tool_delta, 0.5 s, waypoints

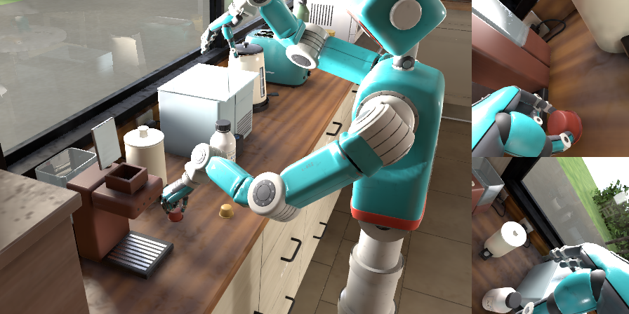R -31 297 994, 0 100 0, -92 0 40, 63, tips 10 -8 81, 14 69 82, 3 70 83, -8 70 80, -19 69 68. L -132 633 869, -2 100 9, 98 1 20, 14, tips 10 -13 82, 10 -45 83, 4 -29 43, -7 -26 39, -14 -26 35. Camera 1545, 1 49 87, 100 -2 0

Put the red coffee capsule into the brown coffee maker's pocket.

R500500500500500500500 L509497382501500487486t501486497i502513496m500500499r500500500l500499500
